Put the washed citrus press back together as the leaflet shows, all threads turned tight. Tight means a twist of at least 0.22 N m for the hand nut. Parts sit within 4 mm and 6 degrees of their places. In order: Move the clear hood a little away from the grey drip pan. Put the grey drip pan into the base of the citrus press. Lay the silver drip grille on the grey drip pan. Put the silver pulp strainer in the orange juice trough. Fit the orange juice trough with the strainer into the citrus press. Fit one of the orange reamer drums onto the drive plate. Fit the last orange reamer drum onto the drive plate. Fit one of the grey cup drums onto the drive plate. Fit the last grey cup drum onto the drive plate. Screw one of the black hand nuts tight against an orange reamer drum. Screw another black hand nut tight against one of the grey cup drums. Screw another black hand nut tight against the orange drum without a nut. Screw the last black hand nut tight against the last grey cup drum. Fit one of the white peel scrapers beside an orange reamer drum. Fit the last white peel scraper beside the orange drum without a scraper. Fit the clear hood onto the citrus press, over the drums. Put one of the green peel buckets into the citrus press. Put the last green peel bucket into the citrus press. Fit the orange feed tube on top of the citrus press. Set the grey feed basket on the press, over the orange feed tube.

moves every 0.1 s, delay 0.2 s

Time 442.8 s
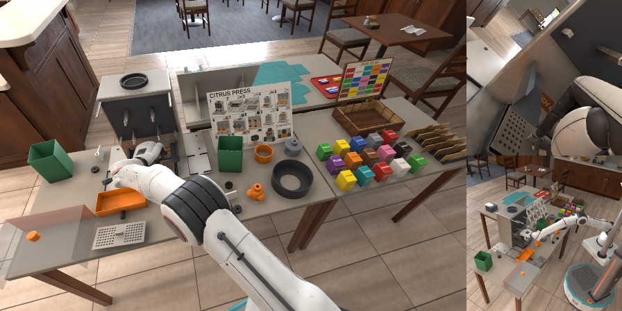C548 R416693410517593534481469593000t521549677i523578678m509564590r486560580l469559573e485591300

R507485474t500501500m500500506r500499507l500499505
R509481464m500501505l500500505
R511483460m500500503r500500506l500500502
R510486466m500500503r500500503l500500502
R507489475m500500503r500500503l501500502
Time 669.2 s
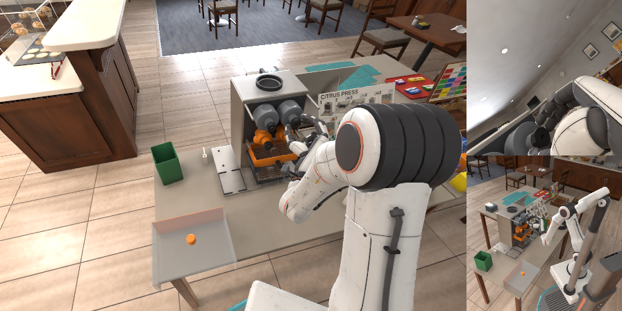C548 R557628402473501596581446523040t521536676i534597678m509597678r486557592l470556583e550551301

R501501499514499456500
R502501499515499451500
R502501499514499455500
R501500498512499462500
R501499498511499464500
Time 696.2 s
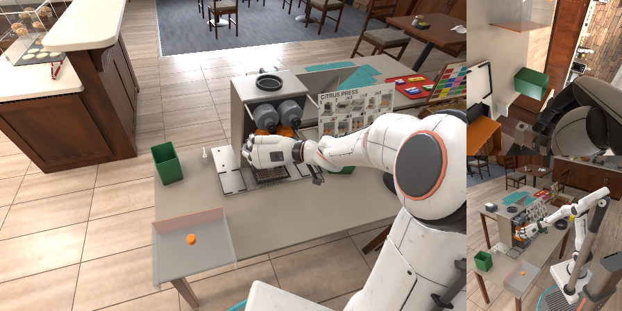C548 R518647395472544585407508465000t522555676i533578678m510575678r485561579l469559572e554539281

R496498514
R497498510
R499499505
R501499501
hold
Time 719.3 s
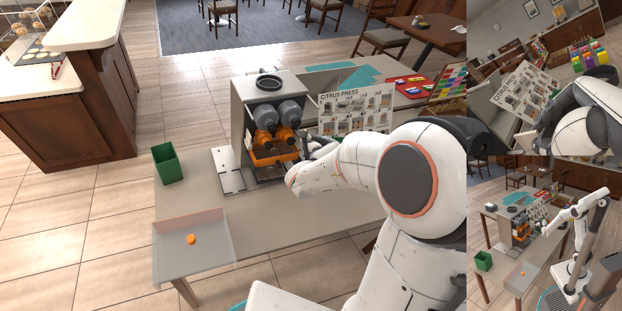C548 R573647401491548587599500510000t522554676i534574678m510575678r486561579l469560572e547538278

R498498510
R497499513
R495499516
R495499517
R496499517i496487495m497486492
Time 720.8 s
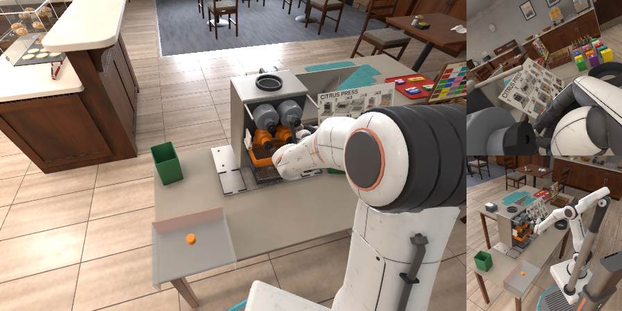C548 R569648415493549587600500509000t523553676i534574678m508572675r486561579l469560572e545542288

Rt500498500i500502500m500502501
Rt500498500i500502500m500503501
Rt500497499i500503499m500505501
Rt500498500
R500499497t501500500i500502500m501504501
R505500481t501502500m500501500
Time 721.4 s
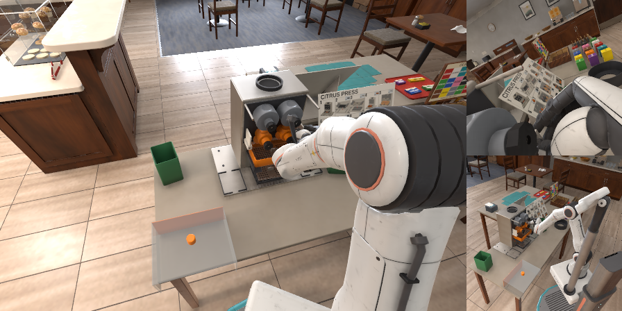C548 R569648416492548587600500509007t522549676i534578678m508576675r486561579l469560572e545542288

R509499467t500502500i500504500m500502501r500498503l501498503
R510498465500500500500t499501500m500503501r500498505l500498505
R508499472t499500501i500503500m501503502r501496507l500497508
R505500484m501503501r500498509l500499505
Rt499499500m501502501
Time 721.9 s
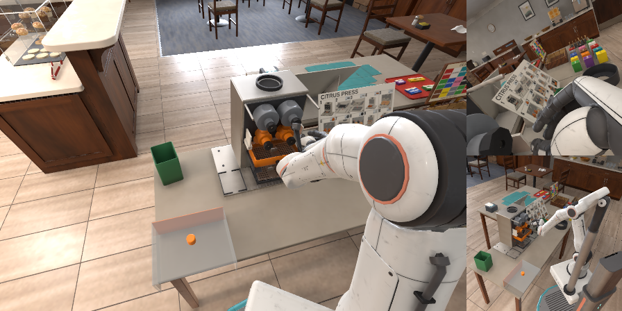C548 R572648404492548587600500509010t522551676i534582678m508580676r486559583l469558575e547538279

Rr499501505l501500502
Rr500500503l501500502
R501500498500499499500t500497500i500503500m500503500r500500503l500500502
R503504494498495495500t500492500i500508500m500509500l500500502
R504510489495491490500t500487500i500514500m500514500l500500502
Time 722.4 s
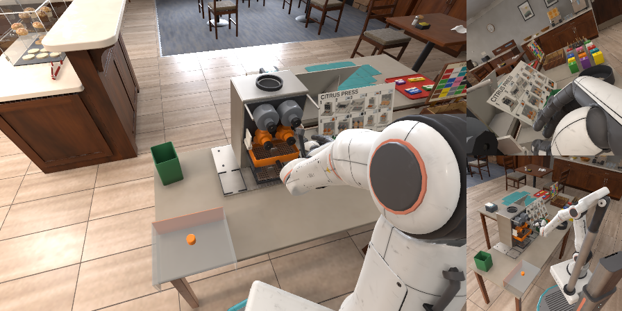C548 R573648402492548587600500509012t521550676i534583678m509583678r486557592l469557581e547538279

R504513485494487487500t500483500i500517500m500517500
R502513484494484486500t500486500i500514500m500514500l501499501
R500510485495480485500t500491500l501499501
R497505487495478484500
R493499490497477484500l500499501
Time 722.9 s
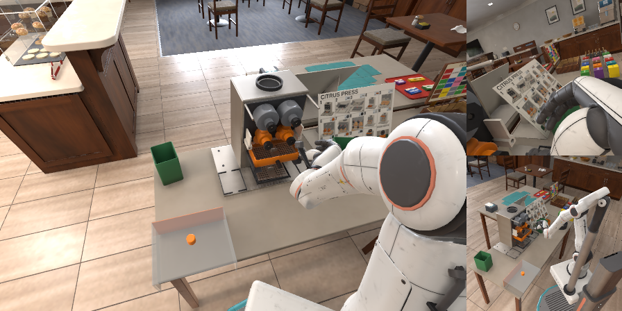C548 R574655395485559579593481532051t521531676i534603678m509603677r486557594l469556583e551538278

R490494492498476485500
R487492492498475485500
R484491490499474485500
R478493486499473485500
R472496483498472485500
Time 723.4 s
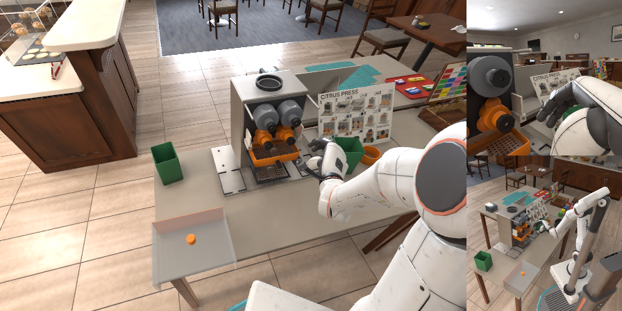C548 R567654390471570566560460569056t521528676i534605678m509605678r486557594l469555584e556536272

R464500478497471486500
R458504474496470486500
R452506470496468486500
R448507468496467487500
R444506468497466488500
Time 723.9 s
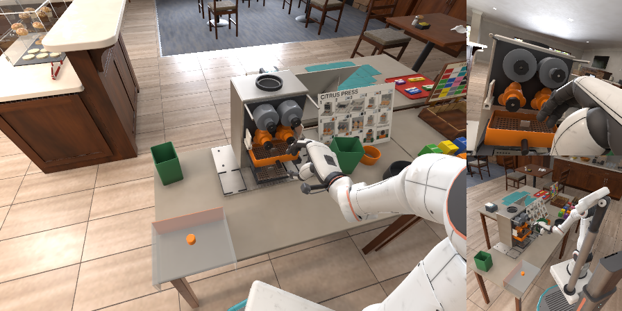C548 R548655377463582544503454589056t521528676i534605678m509605678r486557594l469555584e555534265

R442503468498465489500
R441499469499464489500
R440496470500464489500
R440494470501463489500
R441493468502462489500
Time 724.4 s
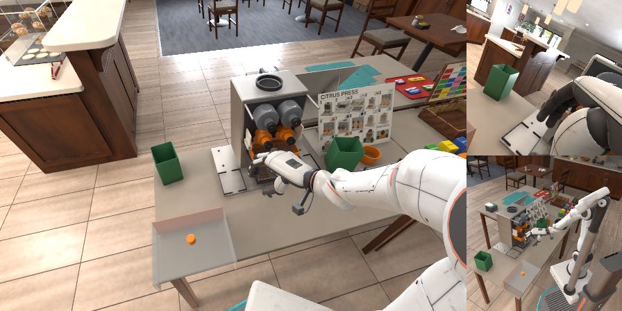C548 R517658358466592517439464571056t521528676i534605678m509605678r486557594l469555584e551533261

R443494466503463490500
R446496463502463491500
R449499459502463490500
R453502458502464490500
R459504461501466492500
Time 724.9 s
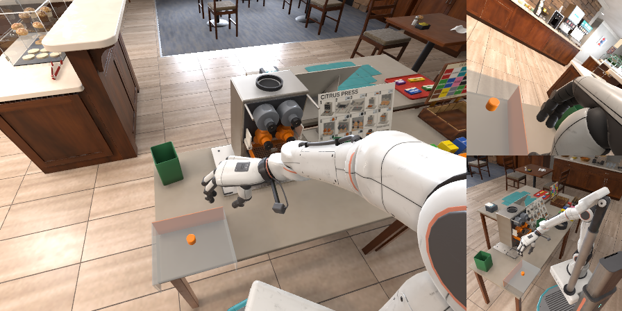C548 R488657339482598502402482511056t521528676i534605678m509605678r486557594l469555584e545533261

R465507465500469493500
R471508473501474494500
R476507481501480496500
R486504490500489499500
hold
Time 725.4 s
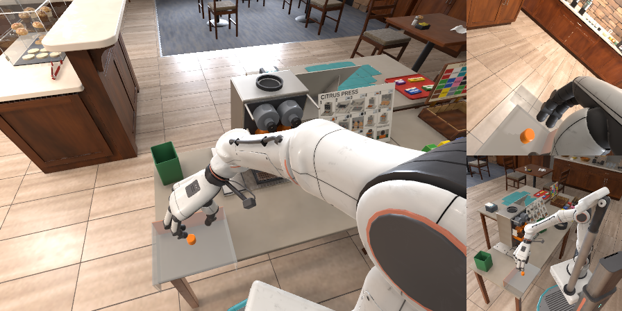C548 R470661321500600500411500455056t521528676i534605678m509605678r486557594l469555584e536535267

hold
hold
R499511501t500503500i500497500m500498500
R498523503t500505500i500495500m500496500
R499526502i500495500m500496500
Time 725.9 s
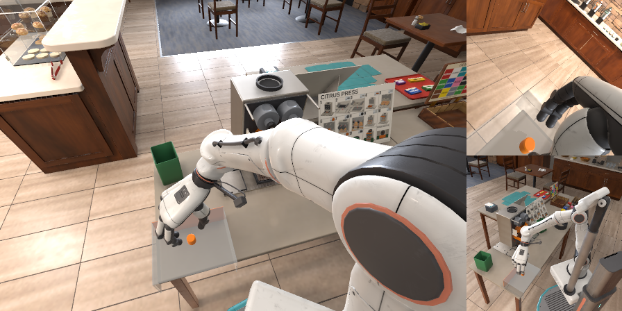C548 R468662320500600500413500450055t521528676i534605678m509605678r486557594l469555584e535536270

R499522501t500504500i500495500m500496500
R500518500501500501500t500503500i500495500m500496500
R501516499t500503500i500495500m500496500
R501509499t500503500i500495500m500496500
Rt500503500i500495500m500496500
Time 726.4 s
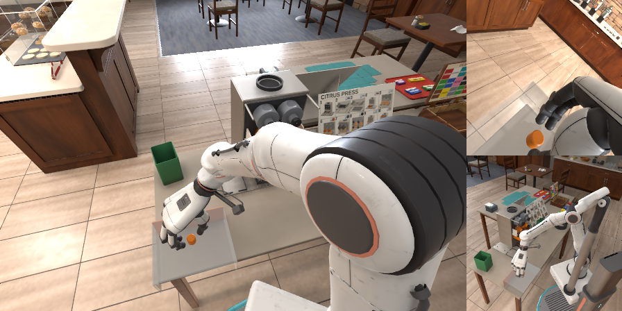C548 R467675320500600500413500450042t522534676i534597678m509599677r486557594l469555584e531539277

Rt500504500i500495500m500496500
Rt500504500i500495500m500496500
Rt500504500i500495500m500496500
Rt499504500i500495500m500496500
R501499500t499504500i500495500m500496500
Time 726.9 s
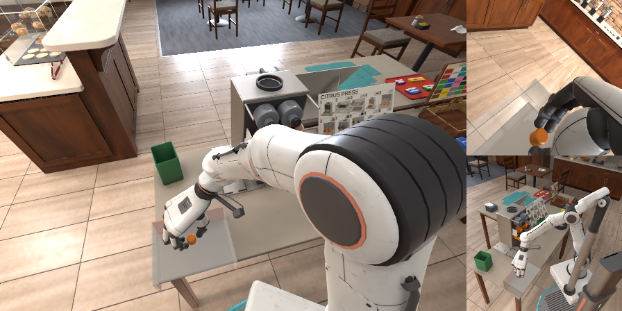C548 R467676320500600500413500450030t522539676i534589678m509592677r486557594l469555584e530539277

Rt500504500i500499500m500496500
Rt500499500m500496500
Rt500499500m500496500
Rm500496500
Rm500495500
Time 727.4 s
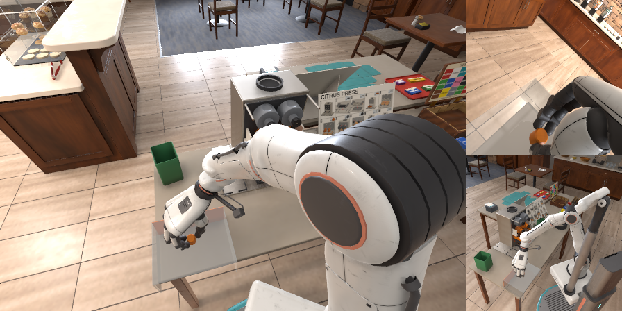C548 R467676320500600500413500450023t521542677i534587679m509586678r486557594l469555584e530539277

Rt501511497i499493498m499496498r500500498l501501499
Rt502522494i498488496m499492496r500500496l501501496
Rt503527491i497486495m499490494r500500496
Rt502521494i498489496m500493496r500500496l501501496
R500496499i498488496m500493497r500500496l501501496
R501484500r500500496
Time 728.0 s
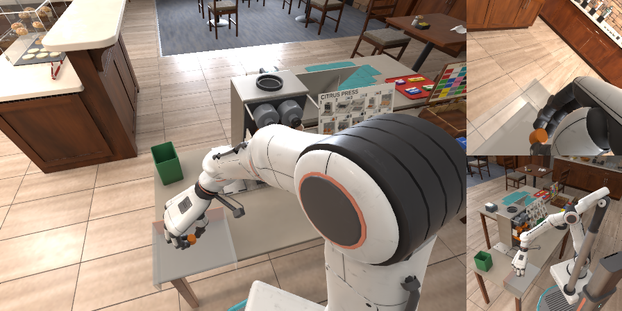C548 R467676320500600500413500450018t521545676i534585678m508582677r486557590l470556581e530539277

R502469500502500501500t502522493m500492497r500501496l500501497
R507458502505499504500t503525492i497486496m499490496r500501496l500501497
R512452503507499506500t503528491i497484495m499488495r499501496l500501497
R517449504510499509500t503529490m499488494r499501496l500501497
R520448504513498510500i497483494l500501497
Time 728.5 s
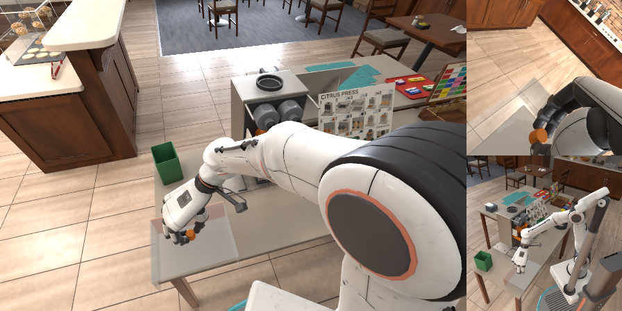C548 R469662321495600505414499449018t521545676i534585678m509583677r486558584l470558576e538534265

R522447505516498511500i496483494r500502498
R524447506518498510500
R526447506521498510500
R527447507523498509500m500489495r499502499
R529447509525498508500
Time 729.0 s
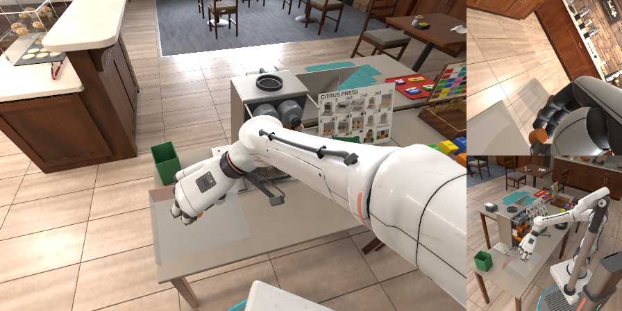C548 R479634326475591533416496446017t521545676i534585678m508582677r486559580l469559572e552532234

R532446511527498507500
R536449512528499505500
R539452515530500503500
R542458518531500501500
R544466520530500499500
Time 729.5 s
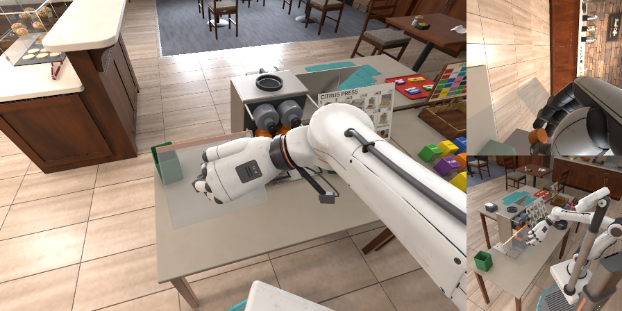C548 R495604334461560570418511445017t522545676i534585678m509582677r485561580l469559572e548540207

R548480524528501498500
R551493526526502498500
R551508527522503499500
R550520527517503501500
R546529525513503503500
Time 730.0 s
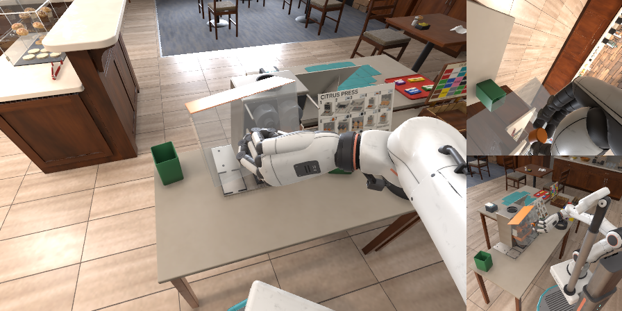C548 R520590347460517590418537457017t522546676i534585678m509582677r485561580l469559572e534539212

R540534521510504504500
R533538517506505505500
R529539515504505506500
R525540513503504506500
R522541510502504506500
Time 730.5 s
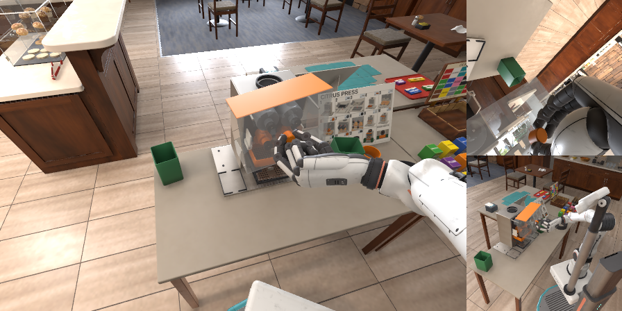C548 R541607358464497593413538468017t522546676i534585678m509582677r485561580l469559572e545532242

R518537508501504505500
R514532506500504504500
R510524504500503503500
R508518502500502502500
R506515502500502502500
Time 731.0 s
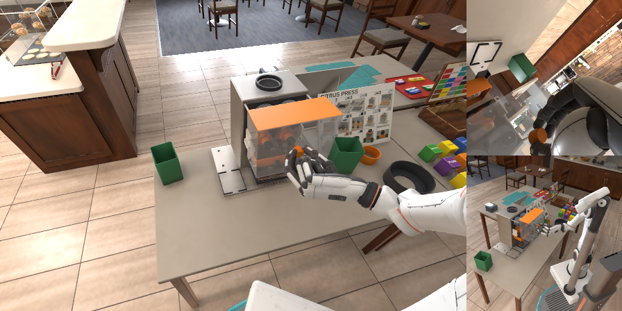C548 R551626363470491595408530474017t522546676i534585678m509582677r485561580l469559572e562535263

R505515502500502502500
R505514502500501502500
R505513501500501502500
R504508500
Rt501528490i496482493m500490495
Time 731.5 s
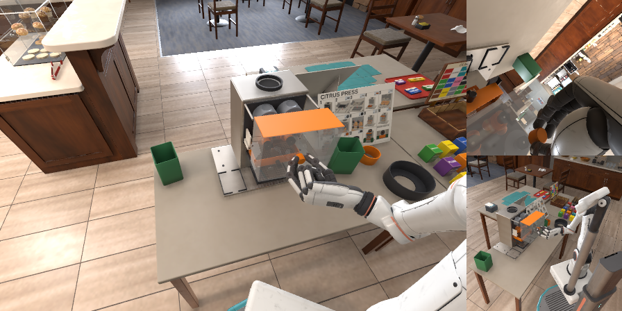C548 R555635365472490596407526476017t522546676i534585678m509582677r485561580l469559572e570538272

hold
hold
R497498505504497499500
R494498510507494499500
R494498512
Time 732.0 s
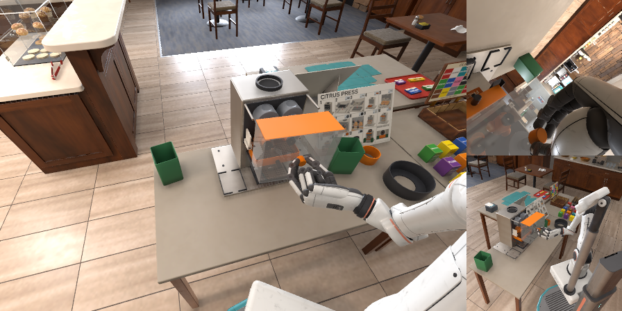C548 R555637365473490596406526476017t522546676i534585678m509582677r485561580l469559572e571539273

R497498511502499500500
R497498510
R497499510
R495498517
R493498524
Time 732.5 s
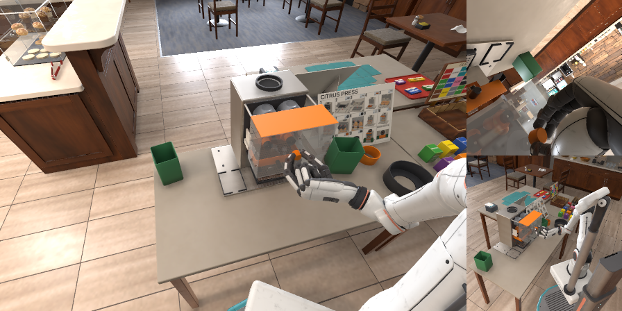C548 R552636372468485594408528473017t522546676i534586678m509582677r485561580l469559572e572542278

R493498527
R493499526
R493498526
R493499525
R495501516
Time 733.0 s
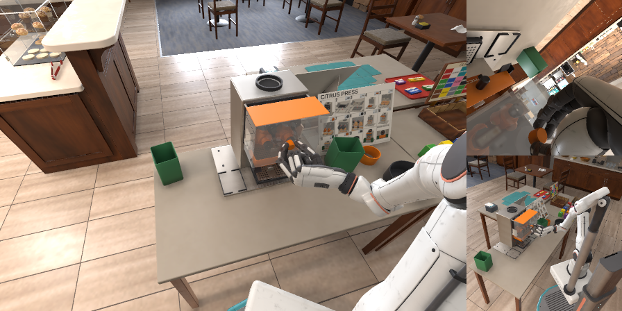C548 R549636385468485594408528473017t522546676i534586678m509582677r485561580l469559572e571545285

R498504507
hold
hold
hold
R500499499t500521493i497486495m499493496
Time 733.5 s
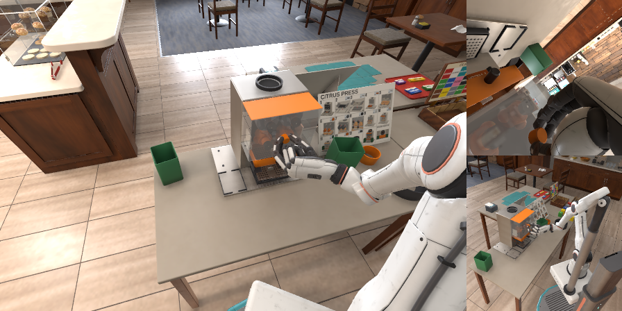C548 R547638392468485594408528473017t522546676i534586678m509582677r485561580l469559572e571546289

R500499499500500501500t500507498i499495499m500498499
Rt500499500i500501500m500501500
R500498499501500500500t500499500i500501500
Rt500498500i500501500m500502500
Rt500498500i499501500m500502500
Rt500494500i499505499m500507500r500499502l500499502
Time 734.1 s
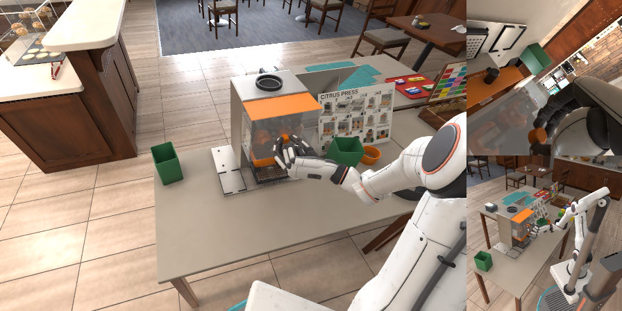C548 R547638392468485594408528473021t522544676i535588679m509584677r485561580l469559572e571547289

R501499496t500492500i499510499m500512500r501496505
R504500484t500494500i500510499r500497509l501497507
R507500473i500505500r500499506l501498505
R508499471r500500504l501497505
R506499477i500498500r500500503l501498504
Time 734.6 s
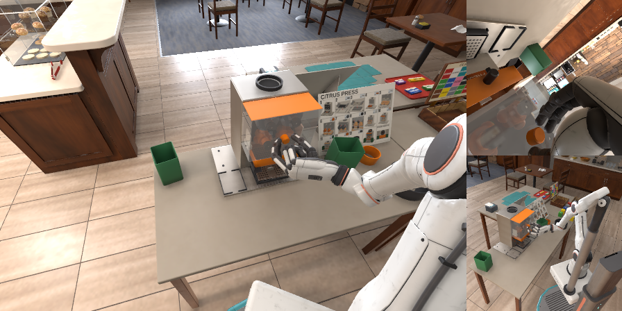C548 R548638387468485594408527473040t521536676i534599678m509596677r486557586l469557577e572545286

R503499486
Rr500500503
Rr500500503l501501502
Rr500500503
R498499498t500496500i500504500m500505500l500501502
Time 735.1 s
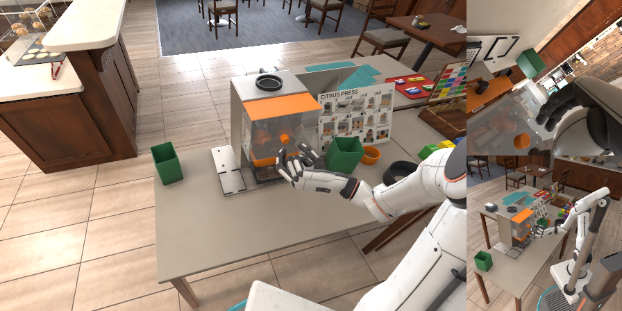C548 R550638380468485594408527473040t521535676i534597678m509597677r486557592l470554582e572544283

R486498493498499500500t500491500i500510500m500510500
R471496487495498500500t500486500i500515500m500515500
R458495484492498500500t500483500i500517500m500517500
R451495484489498500500t500482500i500517500m500517500
R446494488487498499500t500482500i500517500m500517500
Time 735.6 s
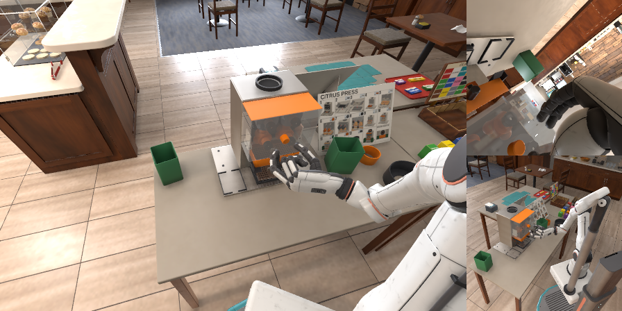C548 R542637376466490594408526470063t521525676i534609678m509609678r486557594l470555584e565540278

R442494493486499498500t500482500i500517500m500517500
R443496497485500498500t500483500i500513500m500518500
R445498500485501498500t501489501i500517500m500518500
R447502501484503498500t500488499i500514499m500514500
R448505502483505498500t500491499
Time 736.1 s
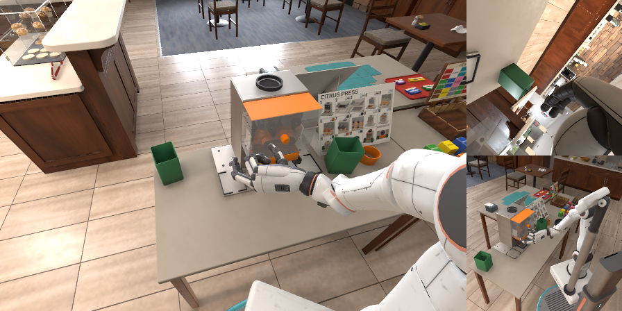C548 R512637373467514593409520465119t521496676i534635678m509637678r486557594l470555584e550533262

R451506504482506498500
R451507508482508499500i500501500
R452507513483512499500
R451506517483515499500
R451505519484517500500
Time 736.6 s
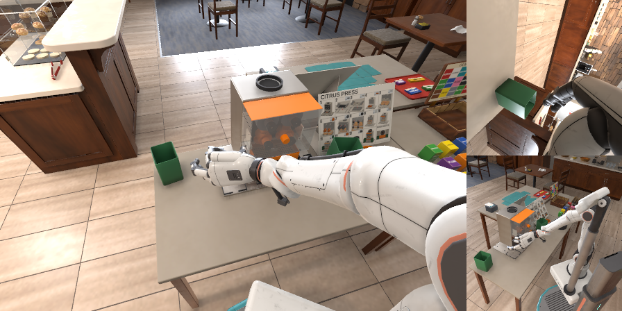C548 R485643376482545587405515473136t521485676i534648677m509648678r486557594l470555584e544533259

R452505520485520501500
R455505521487522502500
R457506520489522503500
R463505519491522503500
R467503520493521504500
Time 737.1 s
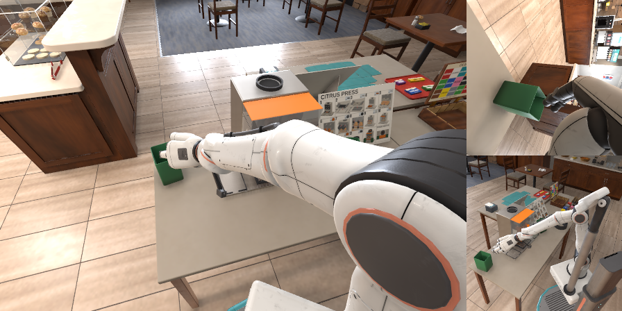C548 R461648386514568572401513508136t521485676i534648677m509648678r486557594l470555584e530538272

R470501521495522505500
R472502521496522505500
R472502521497522506500
R475504519498522506500
R477504518498522506500
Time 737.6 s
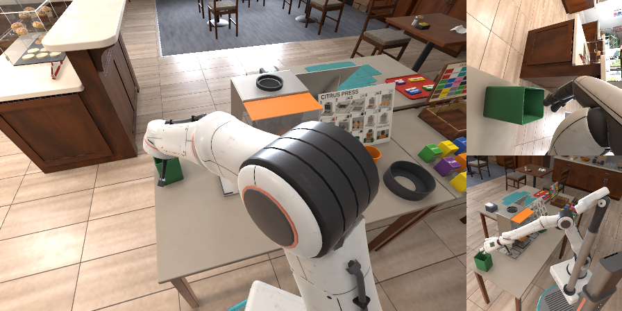C548 R445652395536579550412511547136t521485676i534648677m509648678r486557594l470555584e513548284

R479504517499520507500
R483504515500517506500
R487503512500515505500
R490502509501512505500
R493501508501508504500
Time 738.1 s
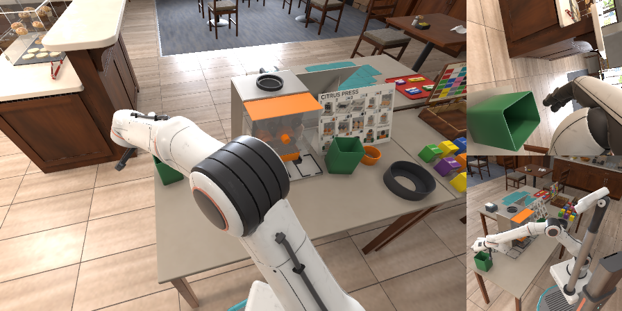C548 R434656402543585530435506576136t521485676i534648677m509648678r486557594l470555584e501562292

R495501506501506503500
R495500505501506503500
R495501504500506503500
R495500504500507503500
R496501504500507503500
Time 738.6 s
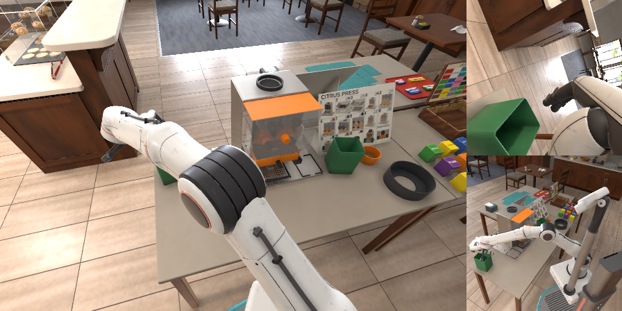C548 R430657405541588523448502585136t521485676i534648677m509648678r486557594l470555584e497569296

R496501503501506503500
R498500501
R499499499500501500500
R500499499
hold
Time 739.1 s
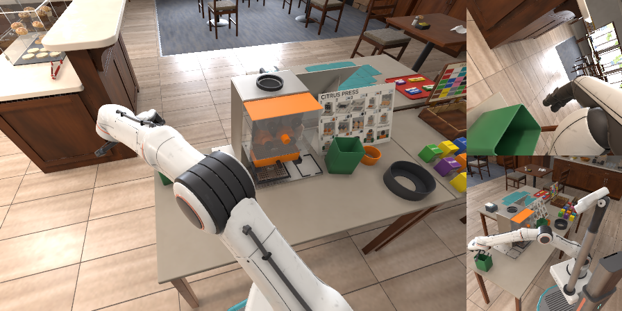C548 R428658407540590519457500590136t521485676i534648677m509648678r486557594l470555584e494573297

R501500499t500504501i500496501m500498500
R502509500t500508501i500493501m500495500
R503521500500501500500i500493501m500495500
R503527500t500505500i500495500m500494500
R502524500500501499500t500504500i500496500m500495500
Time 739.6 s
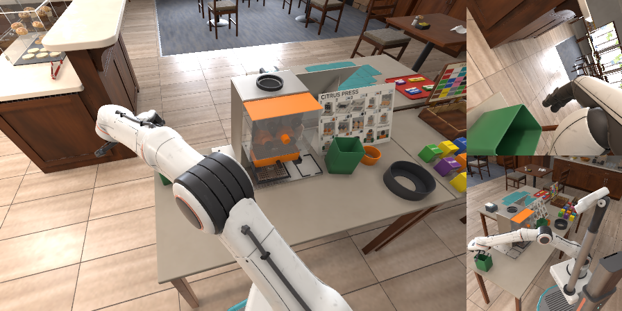C548 R428661407540590519457500590131t522492677i534642678m509645678r486557594l470555584e493575298

R501519500t500504500i500496500m500495500
R500516499t500505500i500496500m500495500
R501510498t500505500i500496500m500495500
Rt500504500i500497500m500495500
Rt500504500i500497500m500495500
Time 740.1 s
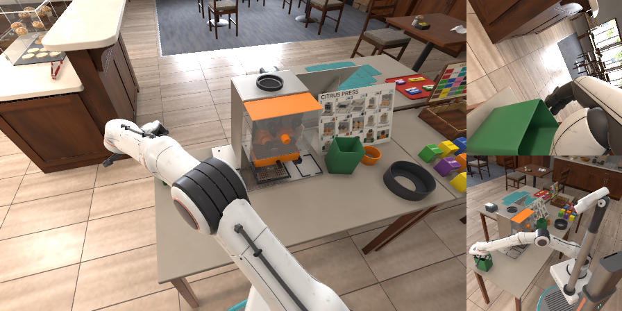C548 R428673407541589518458501591114t522500677i534634678m509636678r486557594l470555584e492580300

Rt500504500i500496500m500495500
Rt500504500m500495500
Ri499500500m500498500
Rt500516501i500495501m500493500r500500497l501501498
Rt501529500i499489501m500488500r500500496l501501496
Rt501533499i499485501m500485499r500500496
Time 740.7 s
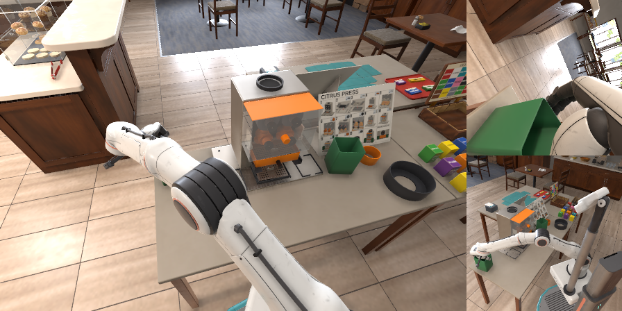C548 R429673407541589518458501591107t522503677i533631678m509631678r486557594l470555584e492579300

Ri499484501m500483499r500500496l501501496
Rr500500496l501501497
Rt501531498r500501496l501501497
R500498499i499484500r500501496l500501497
R502488500
